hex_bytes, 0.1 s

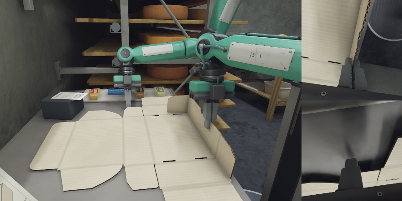R -88 313 759, 8 87 -49, 99 0 15, 0. L 169 261 501, 2 98 -19, 99 1 14, 3. Base. Camera 337, 0 36 93, 100 -1 0

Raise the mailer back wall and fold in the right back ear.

773807852800800800FF7800800800800800800FFF800800800
